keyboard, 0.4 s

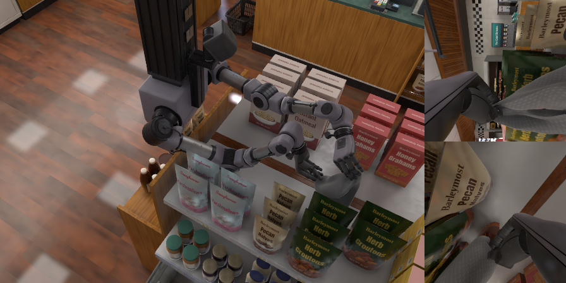R 412 1243 778, 77 29 -58, -22 96 19, 0, tips 15 36 125, 21 51 126, 5 51 127, -11 47 122, -28 48 109. L 493 1107 706, 52 56 -65, 62 27 73, 1, tips 15 -38 125, 21 -54 127, 5 -55 127, -11 -47 121, -28 -49 110. Base. Camera 2736, 0 79 61, 100 0 0

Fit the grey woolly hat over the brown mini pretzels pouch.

R> a7 f2 w11 i2 x1 L> a7 f4 w11 i6 x1
